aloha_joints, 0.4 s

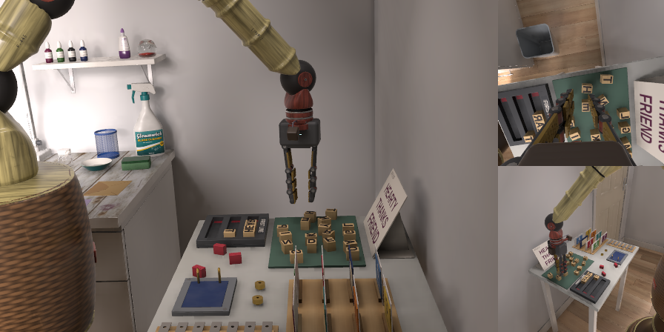R joints -3 39 25 74 0 42 -57, 701 32 81, 0 -1 -100, 87 -50 0, 30. Torso joints 238. Base. Camera 178 -1300 550, 27 92 -27, 95 -30 -6
[-0.048, 0.677, 0.444, 1.291, -0.006, 0.726, -0.993, 0.22, 0.238, 0.000, 0.000, 0.000]

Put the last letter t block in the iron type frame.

[-0.035, 0.862, 0.357, 1.078, 0.001, 0.835, -0.953, 0.22, 0.238, 0.000, 0.000, 0.000]
